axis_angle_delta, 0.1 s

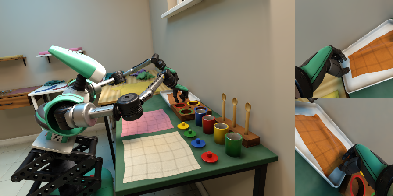R 746 -42 802, 2 1 -100, 97 22 2, 9, tips 15 30 124, 15 64 126, 6 44 74, -10 40 66, -22 39 60. L 772 181 865, 0 0 -100, -100 5 0, 25, tips 15 -27 124, 21 -66 125, 4 -67 125, -12 -67 121, -28 -69 110. Base. Camera 376 -1005 1189, 16 94 -31, 97 -20 -11

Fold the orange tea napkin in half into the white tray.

right position: 0.0 0.0 -0.4; thumb: 0.0 0.0 0.0; index: 0.0 0.0 -0.1; middle: 0.0 0.0 0.0; ring: 0.0 0.0 0.0; little: 0.0 0.0 0.0
left position: 0.0 0.0 0.0; thumb: 0.0 0.0 0.0; index: 0.0 -0.1 0.0; middle: 0.0 0.0 0.0; ring: 0.0 0.1 0.0; little: 0.0 0.0 0.0
